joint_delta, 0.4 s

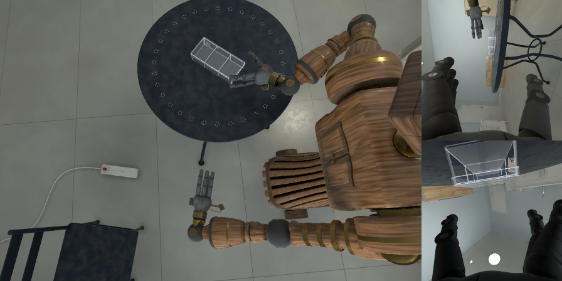R joints -51 51 135 -52 -71 16, 368 -484 850, 77 -61 -21, 63 77 7, 126, tips 0 -75 145, 23 103 129, 0 74 147, -23 103 129. L joints 40 -2 27 83 -102 -114, 563 -16 760, -26 -97 0, 0 0 -100, 126, tips 0 76 145, 23 -74 146, 0 -75 146, -23 -74 147. Torso joints 668. Camera 554 118 1919, -2 -24 -97, -100 8 0

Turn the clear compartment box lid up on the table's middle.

done
